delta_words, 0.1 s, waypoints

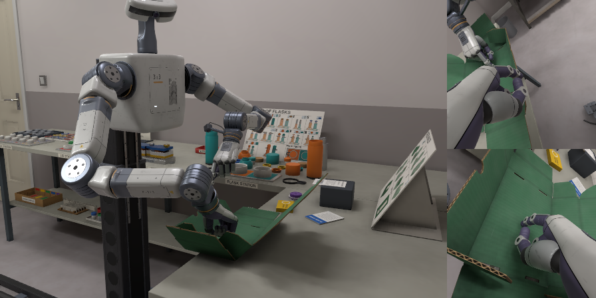R -21 466 974, -4 100 -5, 60 6 80, 0, tips 33 78 95, 29 112 120, 6 40 64, -10 38 59, -22 37 54. L -5 378 1292, 2 100 3, 36 -3 93, 0, tips 33 -78 94, 29 -110 121, 6 -40 64, -10 -38 59, -22 -37 55. Base. Camera 1280, 0 20 98, 100 0 0

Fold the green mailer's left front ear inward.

R left 1 down 10 near 1 tipnear 2 tipleft 2t500500500i497491503m500500500r500499501l501500501 L right 2 down 7 tipaway 0t501499500i500500500m500500500r500500500l500500500 B500500500
